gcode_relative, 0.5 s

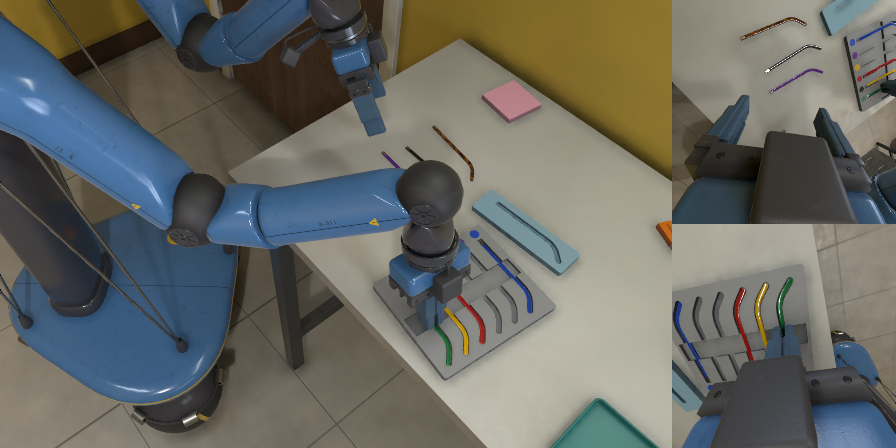R 635 -355 20, 11 -17 -98, -83 -55 0, 5. L 560 -44 110, 36 -20 -91, -4 -98 20, 94. Camera 514 -757 784, -1 59 -81, 100 2 0

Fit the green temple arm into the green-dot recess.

T1 G91 G1 X1.7 Y0.9 Z12.4 A0.0 B0.0 C0.0 S19.9
